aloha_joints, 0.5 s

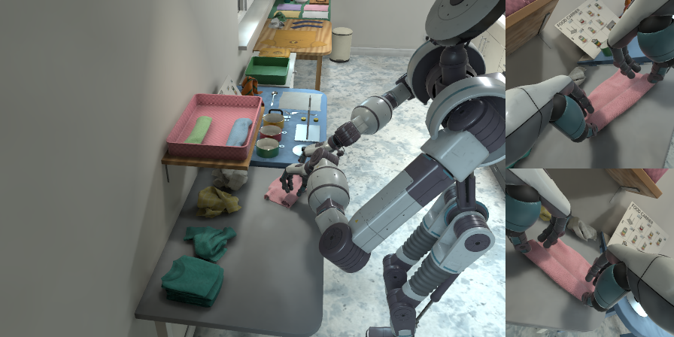R joints 6 64 -33 131 0 -67 77, 453 -327 809, 10 -5 -99, 97 -22 11, 25, tips 21 35 153, 30 81 154, 6 81 154. L joints 56 21 -82 111 8 -70 56, 514 -177 808, 10 -3 -99, -84 54 -10, 25, tips 22 -35 153, 30 -81 155, 6 -81 155. Torso joints 535. Base. Camera 456 1285 1892, 13 -82 -56, -99 -15 -1
[0.976, 0.362, -1.435, 1.931, 0.148, -1.228, 0.983, 0.21, 0.022, -0.035, 0.153, 0.030, -0.081, 0.155, 0.006, -0.081, 0.155, 0.103, 1.120, -0.575, 2.294, -0.007, -1.166, 1.342, 0.21, 0.021, 0.035, 0.153, 0.030, 0.081, 0.154, 0.006, 0.081, 0.154, 0.535, 0.000, 0.000, 0.000]

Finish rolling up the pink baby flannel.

[0.953, 0.371, -1.458, 1.909, 0.075, -1.172, 1.007, 0.22, 0.022, -0.035, 0.153, 0.029, -0.081, 0.155, 0.006, -0.081, 0.155, 0.073, 1.085, -0.587, 2.260, -0.109, -1.136, 1.366, 0.21, 0.021, 0.035, 0.153, 0.030, 0.081, 0.154, 0.006, 0.081, 0.154, 0.535, 0.000, 0.000, 0.000]
